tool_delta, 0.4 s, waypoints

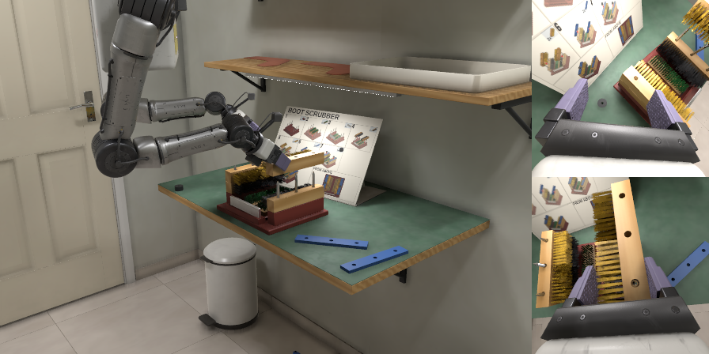R 17 437 1479, 60 64 47, 61 0 -79, 69. L -54 433 1769, 74 65 -17, -23 0 -97, 92. Base. Camera 638, -1 31 95, 100 3 0

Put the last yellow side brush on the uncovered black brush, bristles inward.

R483501514499502500488 L500500500 B500500500
